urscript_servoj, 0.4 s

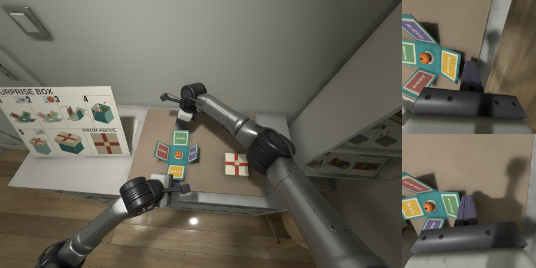R joints 67 0 -69 46 -98 79 -40, 623 62 66, -14 40 -91, 97 -14 -21, 0. L joints 16 31 -42 135 -144 89 -41, 356 85 62, 29 -42 -86, -92 13 -37, 0. Torso joints 408. Base. Head -4 60. Camera 226 -5 660, 49 -3 -87, -7 -100 0
servoj([1.1653, 0.0028, -1.1977, 0.8100, -1.7057, 1.3757, -0.6966]) # right
rq_move(255) # right
servoj([0.2711, 0.5465, -0.7362, 2.3604, -2.5186, 1.5460, -0.7128]) # left
rq_move(255) # left
set_torso([0.408])
set_base([0.000, 0.000, 0.0000])
set_head([-0.0691, 1.0529])

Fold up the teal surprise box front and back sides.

servoj([1.1420, 0.0101, -1.2079, 0.8642, -1.7010, 1.3823, -0.6557]) # right
servoj([0.2978, 0.5180, -0.7559, 2.3006, -2.5512, 1.5066, -0.7390]) # left
set_base([0.000, 0.000, 0.0005])
set_head([-0.0665, 1.0519])
